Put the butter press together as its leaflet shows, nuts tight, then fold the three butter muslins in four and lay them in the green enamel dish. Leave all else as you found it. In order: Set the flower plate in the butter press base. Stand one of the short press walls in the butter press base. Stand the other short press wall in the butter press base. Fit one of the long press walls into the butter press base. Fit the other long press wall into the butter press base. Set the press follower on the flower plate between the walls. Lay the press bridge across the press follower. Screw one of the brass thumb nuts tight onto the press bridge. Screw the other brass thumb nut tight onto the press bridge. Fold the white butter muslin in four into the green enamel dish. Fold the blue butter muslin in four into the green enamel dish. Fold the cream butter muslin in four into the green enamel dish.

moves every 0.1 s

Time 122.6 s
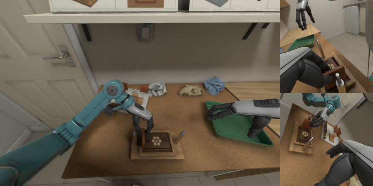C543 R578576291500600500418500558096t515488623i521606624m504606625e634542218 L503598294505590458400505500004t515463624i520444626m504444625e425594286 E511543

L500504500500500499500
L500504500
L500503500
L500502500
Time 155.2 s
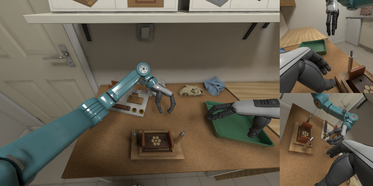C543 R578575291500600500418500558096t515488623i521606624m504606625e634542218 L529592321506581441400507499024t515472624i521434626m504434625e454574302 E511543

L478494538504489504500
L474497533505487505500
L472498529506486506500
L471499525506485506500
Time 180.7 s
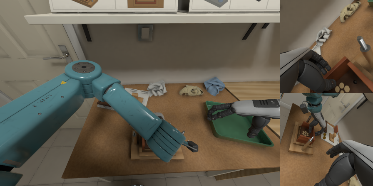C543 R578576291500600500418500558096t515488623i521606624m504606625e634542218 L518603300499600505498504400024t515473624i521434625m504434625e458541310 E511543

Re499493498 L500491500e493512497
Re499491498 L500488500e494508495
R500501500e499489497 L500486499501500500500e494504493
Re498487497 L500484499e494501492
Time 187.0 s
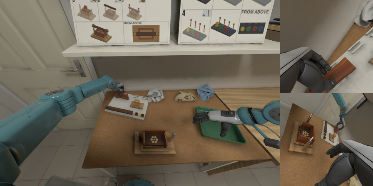C543 R580605303500600500418500558096t515488623i521606624m504606625e633551227 L459636394500600500475500403024t515473624i521434625m504434625e423566308 E511543

Lm500505501
Lt500492500i500505500m500506500
Lt501491499i500505500m500505499
Li500505500m500504499
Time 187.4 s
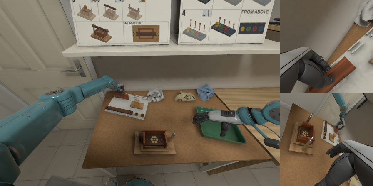C543 R580605303500600500418500558096t515488623i521606624m504606625e633551227 L459636394500600500475500403008t516463624i521440626m504440626e423566308 E511543

Lt501494499i500505499m500504499
Lt501491498i500505500m500505499
Lt501487497m500507498
Lt500486496i500505499m500508497
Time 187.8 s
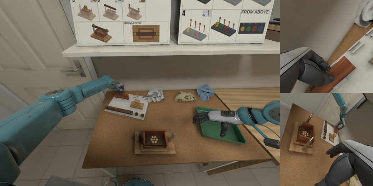C543 R580605303500600500418500558096t515488623i521606624m504606625e633551227 L459636394500600500475500403005t516461625i522441627m504442626e423566308 E511543

Lt500484495i500507499m501509497
Li499508498m501509496
Lt499485495m501510495
L500500500
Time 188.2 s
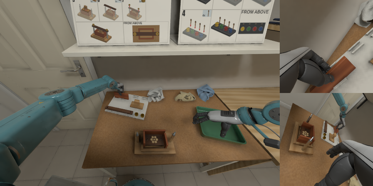C543 R580605303500600500418500558096t515488623i521606624m504606625e633551227 L459636394500600500475500403005t516461625i521441627m504442626e423566308 E511543

L500494500
L499486500e493490502
L499475499e487485502
L499470494e480484499
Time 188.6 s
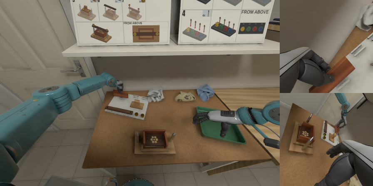C543 R580605303500600500418500558096t515488623i521606624m504606625e633551227 L459628394500600500475500403005t515462625i521441627m504442626e420563309 E511543

L495477481
L492487467
L494496459499499500500
L501500458
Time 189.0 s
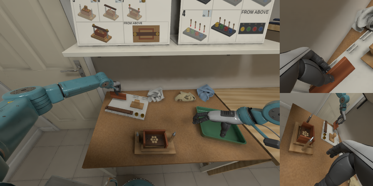C543 R580605303500600500418500558096t515488623i521606624m504606625e633551228 L456624380499600500476500403005t515462625i521441627m504442626e405560304 E511543

L513502461499498499500
L524503465500497499500
L532503470500496500500e506505502
L536504474499496500500
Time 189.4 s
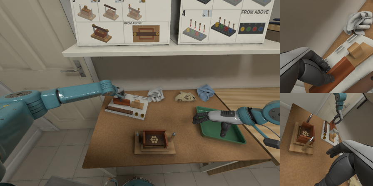C543 R580605303500600500418500558096t515488623i521606624m504606625e633551227 L467625366500600501480501402005t515462625i521441627m504442626e401562301 E511543

L538504478499496500500
L538505479499495500500
L539504479500495500500
L539504479500496500500e528509509
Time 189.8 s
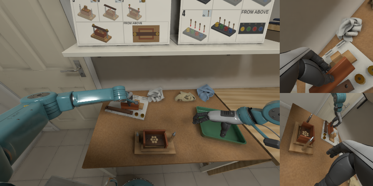C543 R580605303500600500418500558096t515488623i521606624m504606625e633551227 L483627357500600500487500401005t515462625i521441627m504442626e411566304 E511543

L539503480500496500500e531508509
L538503480500496500500e533509507
L538504479499496500500e534510505
L538504479499496500500e536510503
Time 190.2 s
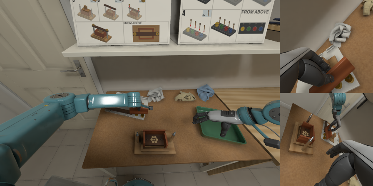C543 R580605303500600500418500558096t515488623i521606624m504606625e633551227 L500628348500600499493499400005t515462625i521441627m504442626e425570307 E511543

L539504479500495500500e538510501
L538504480500495500500e538508500
L533503483500496500500
L527502486500497500500
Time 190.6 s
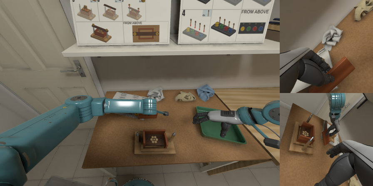C543 R580605303500600500418500558096t515488623i521606624m504606625e633551227 L515630340500600499500499400005t515462625i521441627m504442626e440574307 E511543

L520502489
L514501492500499500500
L508501496500499500500
hold
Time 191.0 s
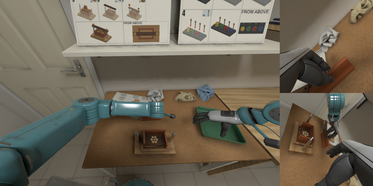C543 R580605303500600500418500558096t515488623i521606624m504606625e633551227 L520630337500600499502499400005t515462625i521441627m504442626e447575306 E511543

hold
hold
L500498500
R500501500e499497500 L500495500e500509491
Re499494500 L500490500e500513484
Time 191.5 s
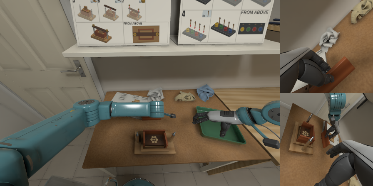C543 R580606303500600500418500558096t515488623i521606624m504606625e633551228 L520630337500600499502499400005t515462625i521441627m504442626e447578305 E511543

Re498492501 L500487499e502510482
Re498490501 L500485500501500500500e503504482
Re497489501 L500483500e504500481
Re497488501 L500481500e505497481
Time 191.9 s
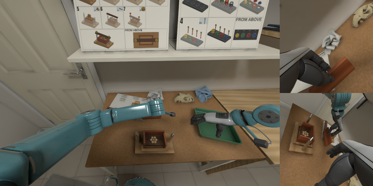C543 R581613306500600500418500558096t515488623i521606624m504606625e632554230 L521630340500600500502500400005t515462625i521441627m504442626e449587300 E511543

Re497488501 L500481500e506496481
Re497489501 L499483500e506496482
R500500500e497491501 L500486500e507497483
Re498492500 L500489500e508499484
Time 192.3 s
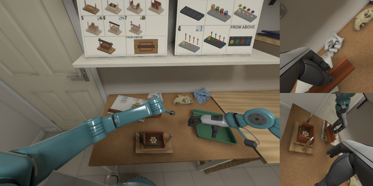C543 R581621308500600500418500558096t515488623i521606624m504606625e631557233 L521630342500600500502500400005t515462625i521441627m504442626e452593294 E511543

R500499500 L500492500500500500500e508502484
Le508506485
hold
R500500500
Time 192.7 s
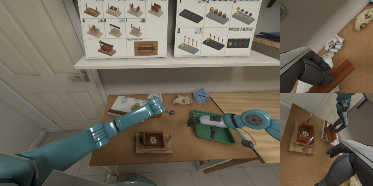C543 R581623308500600500418500558096t515488623i521606624m504606625e631557233 L521631342500600499502499400005t515462625i521441627m504442626e455596289 E511543

hold
hold
L500499494
L500499488
L500500482500501500500
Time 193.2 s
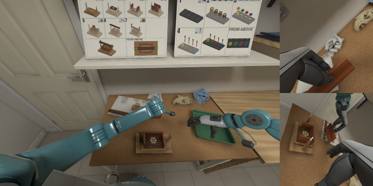C543 R581623308500600500418500558096t515488623i521606624m504606625e631557233 L521630340500600500502500400005t515462625i521441627m504442626e454597288 E511543

L501500477
L501500473501501499500
L500500470501501499500
L500500468501501499500
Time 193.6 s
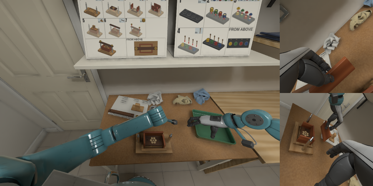C543 R581623308500600500418500558096t515488623i521606624m504606625e631557233 L521630329501600501500501400005t515462625i521441627m504442626e452601283 E511543

L500499468
L501500468500501500500
L501500469500502500500
L501500469501502499500
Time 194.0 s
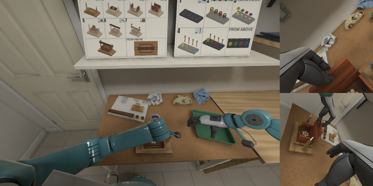C543 R581623308500600500418500558096t515488623i521606624m504606625e631557233 L521630315502600502498502400005t515462625i521441627m504442626e451605277 E511543

L500500469e497507489
L500500468500501499500e498506490
L500500469
L500501473501501500500
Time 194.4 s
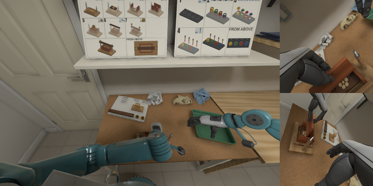C543 R581622308500600500418500558096t515488623i521606624m504606625e631557233 L522630302504600503496503400005t515462625i521441627m504442626e450608272 E511543

L500501483501501500500
hold
hold
hold
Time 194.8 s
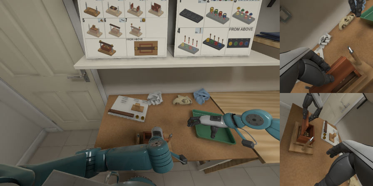C543 R581622308500600500418500558096t515488623i521606624m504606625e631557233 L522631298504600504496504400005t515462625i521441627m504442626e450609270 E511543

L500501500499500500500
L501501500497500500500
L500502499496500500500
L500502499496500500500
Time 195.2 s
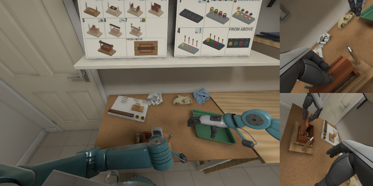C543 R581622308500600500418500558096t515488623i521606624m504606625e631557233 L522631297504600500496500400005t515462625i521441627m504442626e450609270 E511543

L500502498495501500500
L500503498495501499500
L500507498496500499500
L500511498
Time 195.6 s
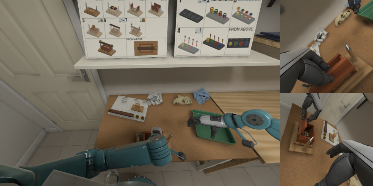C543 R581622308500600500418500558096t515488623i521606624m504606625e631557233 L522633296505600494495494400005t515462625i521441627m504442626e450609269 E511543

L500513498501500500500
L500515497504500500500
L500516497505500500500
L499516498505500500500
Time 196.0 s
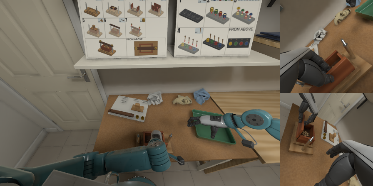C543 R581622308500600500418500558096t515488623i521606624m504606625e631557233 L522639295505600498495498400005t515462625i521441627m504442626e448610266 E511543

L500514499504500500500e495501499
L500511498503500500500
L500508499502500500500
L500506499502500500500
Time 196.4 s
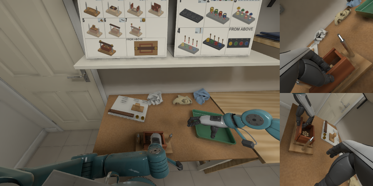C543 R581622308500600500418500558096t515488623i521606624m504606625e631557233 L522644295505600502495503400005t515462625i521441627m504442626e446611265 E511543

hold
L500501500
hold
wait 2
L500500501
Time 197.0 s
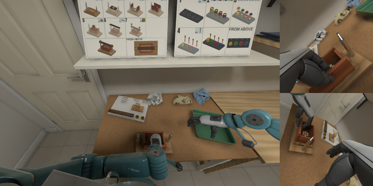C543 R581622308500600500418500558096t515488623i521606624m504606625e631557233 L522645295505600503495504400005t515462625i521441627m504442626e446611265 E511543

L500500502
L500500503
L499500504
L499500504
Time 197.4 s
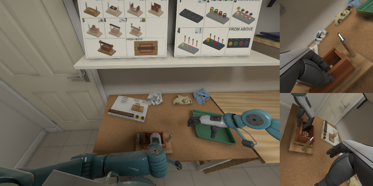C543 R581622308500600500418500558096t515488623i521606624m504606625e631557233 L522645296505600503495504400005t515462625i521441627m504442626e446611266 E511543

L500499503
L500499503
L500500503
L500500503
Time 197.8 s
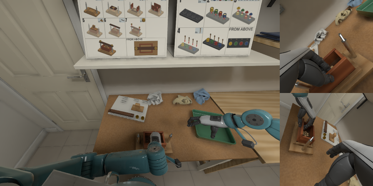C543 R581622308500600500418500558096t515488623i521606624m504606625e631557233 L522645298505600503495504400005t515462625i521441627m504442626e446611266 E511543

L500500502
hold
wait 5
L500501501
L500502501
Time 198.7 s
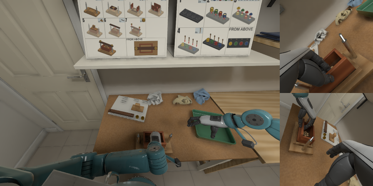C543 R581622308500600500418500558096t515488623i521606624m504606625e631557233 L522645298505600503495504400005t515462625i521441627m504442626e445611266 E511543

L500503500
L500503500
L500503500
L500502500
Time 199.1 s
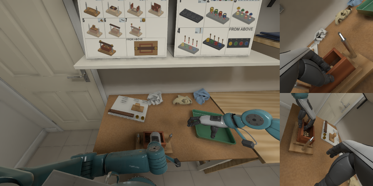C543 R581622308500600500418500558096t515488623i521606624m504606625e631557233 L522647298505600503495504400005t515462625i521441627m504442626e445611266 E511543

L500502500
L500503500
L500503500
L500503500
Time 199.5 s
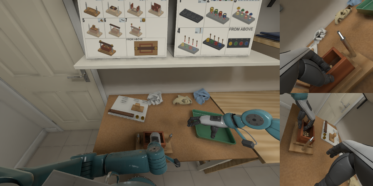C543 R581622308500600500418500558096t515488623i521606624m504606625e631557233 L522648298505600503495504400005t515462625i521441627m504442626e445611266 E511543

L500503500
L500503500
L500502500
L500502500
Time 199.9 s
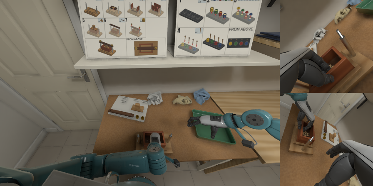C543 R581622308500600500418500558096t515488623i521606624m504606625e631557233 L522649298505600503495504400005t515462625i521441627m504442626e445611266 E511543

L500503500
hold
L500502499
hold
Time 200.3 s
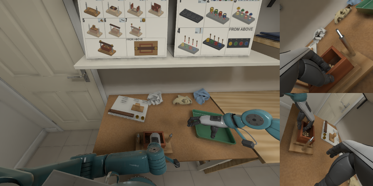C543 R581622308500600500418500558096t515488623i521606624m504606625e631557233 L522650298505600504495504400005t515462625i521441627m504442626e445611265 E511543

L500502500
hold
hold
hold
Lt499498499i500504499m500501500
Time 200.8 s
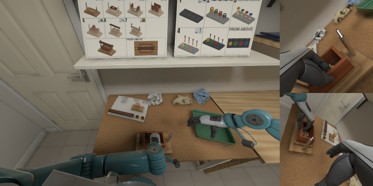C543 R581622308500600500418500558096t515488623i521606624m504606625e631557233 L522650298505600504495504400005t515462625i521441627m504442626e445611265 E511543

L499501500t500499500i500501500m500501500
Lt500501500i500499500m500499500
Lt500501500i500498500m500498500
Li500497500m500497500
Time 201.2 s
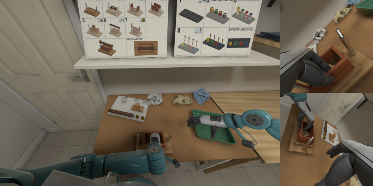C543 R581622308500600500418500558096t515488623i521606624m504606625e631557233 L521650298505600503495504400009t516464626i521440627m504441626e445611265 E511543

Lt500502500i500497500m500497500
Lt500508499i500493499m500493499
Lt500510499i500493498m500491499
Lt500507499i500495498m500495499
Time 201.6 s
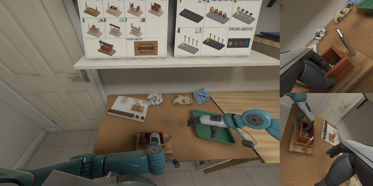C543 R581622308500600500418500558096t515488623i521606624m504606625e631557233 L521650298505600503495504400021t515470625i521434626m504434625e445611265 E511543

Li500498499m500499500
hold
Li500501500
hold
L501499500
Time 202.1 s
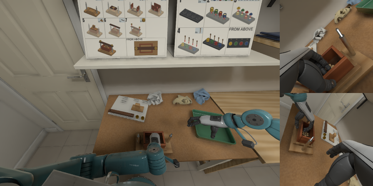C543 R581622308500600500418500558096t515488623i521606624m504606625e631557233 L521650298505600503495504400025t515473624i521433625m504433625e445611265 E511543

L501494500
L500489500
L500486500
L500487500e502498506
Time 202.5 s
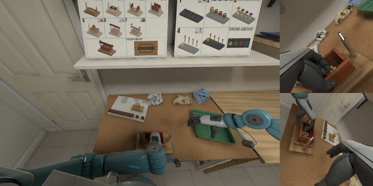C543 R581622308500600500418500558096t515488623i521606624m504606625e631557233 L522646298505600503495504400025t515473624i521433625m504433625e446611266 E511543

L500492500
L499497500
hold
L500500500
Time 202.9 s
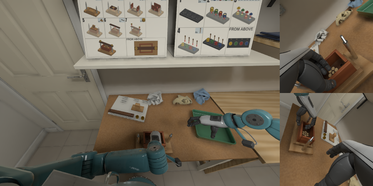C543 R581622308500600500418500558096t515488623i521606624m504606625e631557233 L521644298505600503495504400025t515473624i521433625m504433625e446610267 E511543

Lt500502500i500498500m500498500
L500497506t500506500i500494500m500494500
L500494513
L500493523
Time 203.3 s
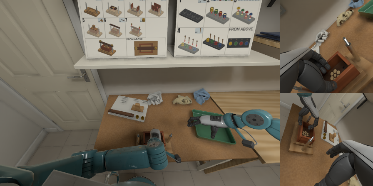C543 R581622308500600500418500558096t515488623i521606624m504606625e631557233 L521642302505600503495504400035t515478624i521428625m504428625e446610268 E511543

L500494531
L499495539
L498496543e500489521
L495498545501501501500e497488522
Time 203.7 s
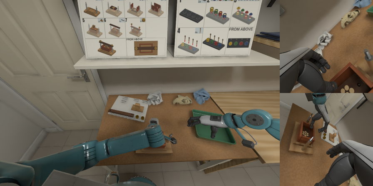C543 R581622308500600500418500558096t515488623i521606624m504606625e631557233 L521640319504600503495504400037t515479624i521427625m504427625e446606276 E511543

L492498545501502501500e495488521
L487499543500503500500e490489519
L482499542499503500500
L478500540499504501500
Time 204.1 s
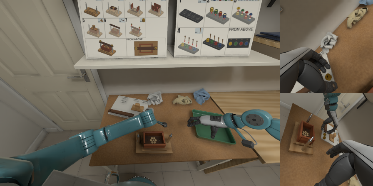C543 R581622308500600500418500558096t515488623i521606624m504606625e631557233 L515640337503600502490503400037t515479624i521427625m504427625e443601284 E511543

L475500539500505501500
L474500538500505501500
L474500537500505501500
L474500537499505501500
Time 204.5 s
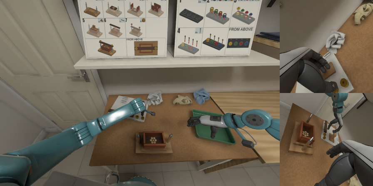C543 R581622308500600500418500558096t515488623i521606624m504606625e631557233 L503640353501600502483502402037t515479624i521427625m504427625e436597290 E511543

L474501537499505501500
L475502538500505501500
L478503539500505501500
L487506536500503501500
